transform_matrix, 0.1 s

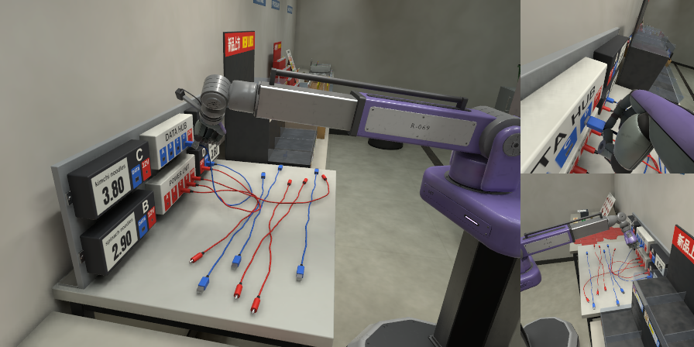R 770 -281 1019, 42 -11 -90, -40 -91 -8, 0, tips 16 39 103, 20 54 102, 6 33 81, -8 30 74, -16 31 64. Base. Camera 790 711 1354, -19 -90 -39, -98 20 2
matrix: 0.818 -0.398 0.416 0.770 -0.391 -0.914 -0.107 -0.281 0.423 -0.075 -0.903 1.019; gripper: 0.000; thumb: 0.016 0.039 0.103; index: 0.020 0.054 0.102; middle: 0.006 0.033 0.081; ring: -0.008 0.030 0.074; little: -0.016 0.031 0.064
base: 0.000 0.000 0.000

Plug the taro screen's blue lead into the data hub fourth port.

matrix: 0.819 -0.395 0.416 0.781 -0.388 -0.916 -0.105 -0.284 0.423 -0.075 -0.903 1.018; thumb: 0.019 0.052 0.094; index: 0.022 0.042 0.093; middle: 0.006 0.032 0.077; ring: -0.008 0.029 0.070; little: -0.015 0.030 0.060
